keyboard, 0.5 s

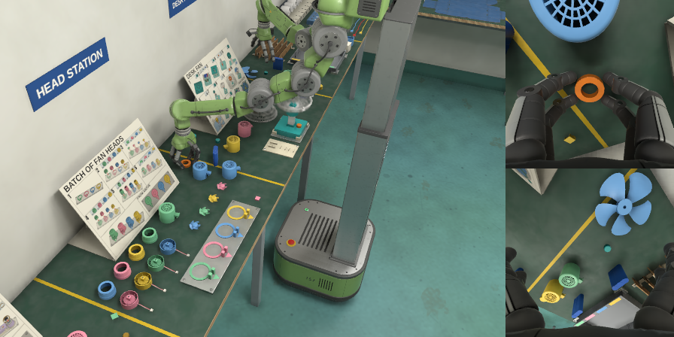R 78 1052 2179, 0 100 0, -37 0 93, 126, tips 18 -97 130, 18 97 132, -18 97 132, -18 -97 132. L -242 1182 1451, 0 100 0, -79 0 -61, 34, tips 19 25 146, 18 -25 146, -18 -25 146, -18 25 146. Base. Camera 1197, 2 64 77, 100 -3 0

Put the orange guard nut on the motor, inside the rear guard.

L> x14 thumb 0 -6 0 index 0 6 0 middle 0 5 0 ring 0 -5 0
